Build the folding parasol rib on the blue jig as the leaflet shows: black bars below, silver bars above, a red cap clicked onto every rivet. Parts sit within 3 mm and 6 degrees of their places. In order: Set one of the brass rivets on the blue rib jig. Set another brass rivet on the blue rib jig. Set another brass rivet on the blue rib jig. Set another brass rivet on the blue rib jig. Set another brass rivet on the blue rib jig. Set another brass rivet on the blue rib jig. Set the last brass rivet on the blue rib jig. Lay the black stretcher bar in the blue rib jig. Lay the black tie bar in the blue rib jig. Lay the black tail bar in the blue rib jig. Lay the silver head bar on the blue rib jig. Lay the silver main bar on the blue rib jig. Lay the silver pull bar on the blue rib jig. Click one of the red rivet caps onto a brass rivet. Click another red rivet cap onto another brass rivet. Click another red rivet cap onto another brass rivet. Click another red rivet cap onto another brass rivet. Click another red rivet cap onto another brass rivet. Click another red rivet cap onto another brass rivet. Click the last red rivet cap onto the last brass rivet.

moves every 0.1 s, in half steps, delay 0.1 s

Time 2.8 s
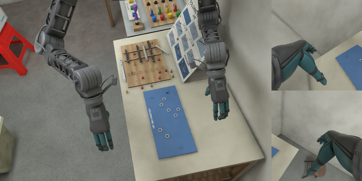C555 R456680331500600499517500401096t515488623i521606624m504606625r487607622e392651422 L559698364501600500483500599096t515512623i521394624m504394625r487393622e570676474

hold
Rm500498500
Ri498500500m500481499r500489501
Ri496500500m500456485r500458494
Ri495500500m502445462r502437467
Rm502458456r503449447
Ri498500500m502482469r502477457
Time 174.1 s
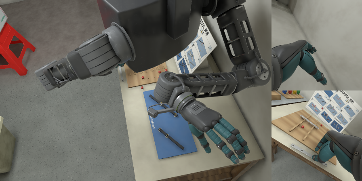C555 R447748471500600500598500520007t515531624i516562625m506543575r490540566e399661387 L540635295548554431470584545096t515512623i521394624m504394625r487393622e587661374

R504496501
R504508501
R502522501
R500526500
R498520499
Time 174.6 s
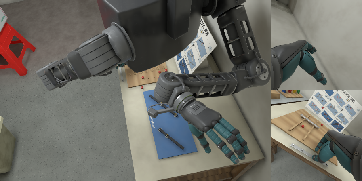C555 R448751471500600500598500520007t515531624i516562625m506543575r490540566e399661388 L540635295548554431470584545096t515512623i521394624m504394625r487393622e587661374

R500514500
R500510500
R500506500
hold
hold
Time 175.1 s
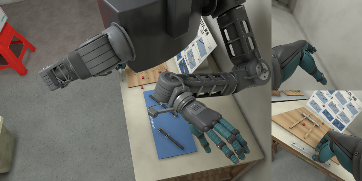C555 R448754471500600500598500520007t515531624i516562625m506543575r490540566e401663389 L540635295548554431470584545096t515512623i521394624m504394625r487393622e587661374

hold
R500510500
R500518500
R502520501
R500516500
hold
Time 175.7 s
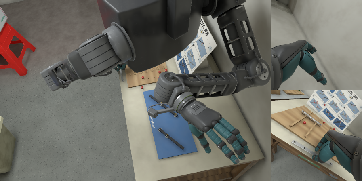C555 R448757471500600500598500520007t515531624i516562625m506543575r490540566e402664389 L540635295548554431470584545096t515512623i521394624m504394625r487393622e587661374

R500502500
Rt500505500i500495500
hold
Ri500495500
Rt501500500i500496500
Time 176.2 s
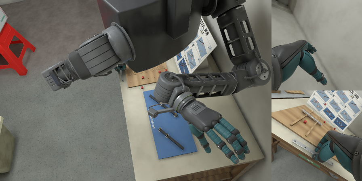C555 R448758471500600500598500520003t515534624i516559626m506543574r490540566e403665389 L540635295548554431470584545096t515512623i521394624m504394625r487393622e587661374

Rt501502499i501496499m500500499r500500499
Rm500500497r500500498
Rt500505499i501496499
R501500496r500500498
R502500488m500500498
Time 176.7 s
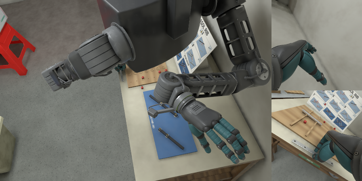C555 R448758471500600500598500520002t515534624i516557626m506543572r490540564e403665389 L540635295548554431470584545096t515512623i521394624m504394625r487393622e587661374

R505500475
R507500464500498500500
R508502454
R508502447
R510500442
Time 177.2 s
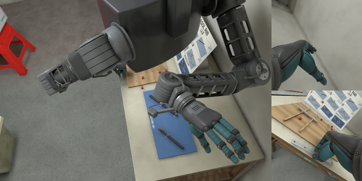C555 R450758463500600500598500521001t515534624i516557626m506544570r490540563e400664384 L540635295548554431470584545096t515512623i521394624m504394625r487393622e587661374

R508502441
R507502443
R510500442
R511502441
R512502442
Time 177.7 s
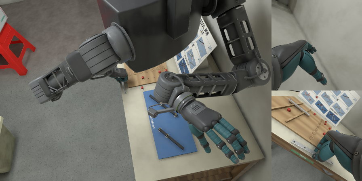C555 R452758447500600500598500521001t515534624i516557626m506544570r490540563e396662372 L540635295548554431470584545096t515512623i521394624m504394625r487393622e587661374

R511500444
R511502444
R512502452
R514500462
R511502472
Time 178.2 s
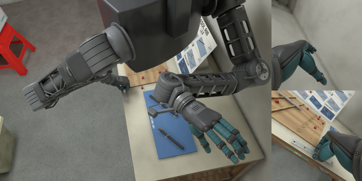C555 R456758433500600500598500521001t515534624i516557626m506544570r490540563e394659363 L540635295548554431470584545096t515512623i521394624m504394625r487393622e587661374

R506502484t501503500i500497499
R501502493t500501500i500499500
Rt500499500i500501500
Rt500497500i500503500
Rt500495500i500505500
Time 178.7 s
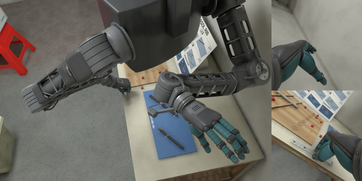C555 R457758430500600500598500521003t515533625i516557626m506544570r490540563e393658360 L540635295548554431470584545096t515512623i521394624m504394625r487393622e587661374

Ri499505500
R500500500i499505500
Ri499505500
hold
R499492502i500503501
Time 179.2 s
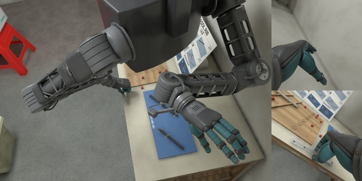C555 R457758430500600500598500521010t515529625i516562626m506544570r490540563e393658360 L540635295548554431470584545096t515512623i521394624m504394625r487393622e587661374

R500484500i500501501
R500474500t500502500i500501500m500500502r500500501
R500470500i499499499r500500502
R499468502m500500502
R499468502m500500502r500500502
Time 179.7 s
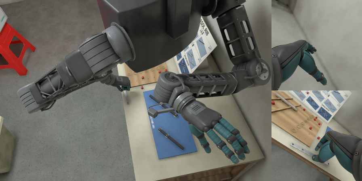C555 R457752430500600500598500521009t515530625i515564626m506543572r490540564e392656359 L540635295548554431470584545096t515512623i521394624m504394625r487393622e587661374

R500476500i500499500m500500502
R501486498
R500494500
hold
hold
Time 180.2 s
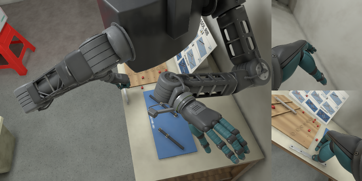C555 R457747430500600500598500521008t515530625i515563626m506543574r490540566e391653358 L540635295548554431470584545096t515512623i521394624m504394625r487393622e587661374

hold
R501500498t500499500i500502500
Rt500491501i499512502
Rt500475502i499528502
Rt500468500i499535499
Rt501469498i501530496
Rt500479496i501516496
